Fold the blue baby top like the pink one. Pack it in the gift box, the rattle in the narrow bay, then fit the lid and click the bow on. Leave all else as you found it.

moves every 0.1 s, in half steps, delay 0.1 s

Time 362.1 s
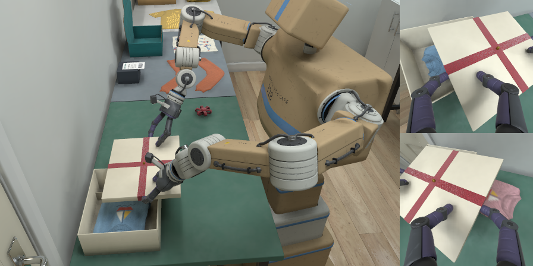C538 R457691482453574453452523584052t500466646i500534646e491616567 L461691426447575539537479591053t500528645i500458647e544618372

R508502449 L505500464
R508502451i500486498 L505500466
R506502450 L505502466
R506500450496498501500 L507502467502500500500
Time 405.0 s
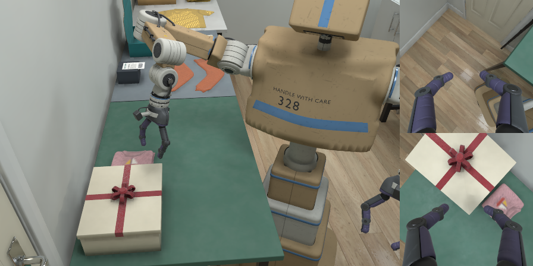C538 R460678459478595478431501573068t500457646i500542646e458605522 L602676371466586463428501570052t500534646i500466646e677599402

R536484549493492508500e506498542
R518490527e505494520
R507496510e503494501
Re501496493
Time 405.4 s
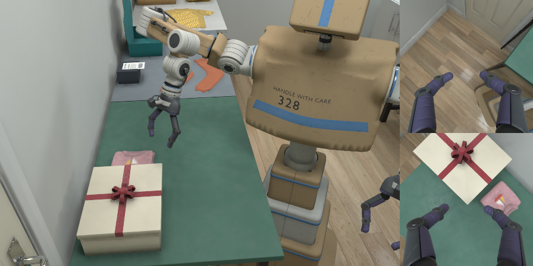C538 R465676466475593472428501569068t500457646i500542646e459605531 L602676371466586463428501570052t500534646i500466646e677599402

hold
hold
hold
hold
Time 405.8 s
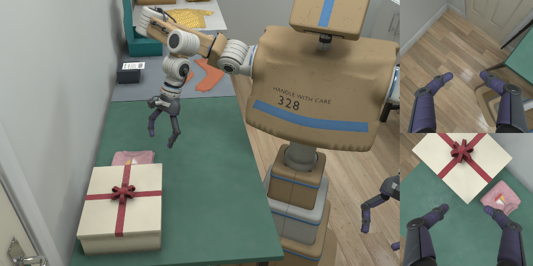C538 R465676466475593473428501569068t500457646i500542646e459605531 L602677371466586463428501570052t500534646i500466646e677599402

hold
hold
hold
hold
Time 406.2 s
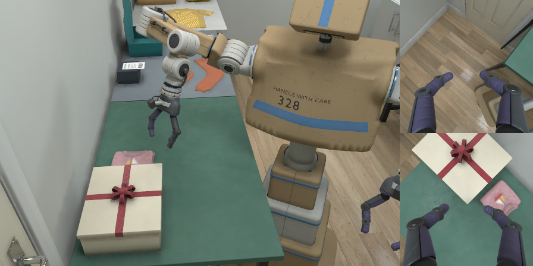C538 R465676466475593473428501569068t500457646i500542646e459605530 L602676371466586463428501570052t500534646i500466646e677599402

hold
hold
hold
hold
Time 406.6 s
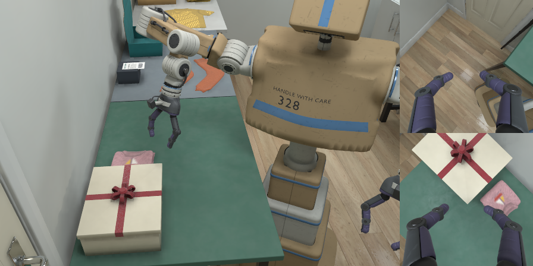C538 R465676466475593473428501569068t500457646i500542646e459605530 L602676371466586463428501570052t500534646i500466646e677599402

done
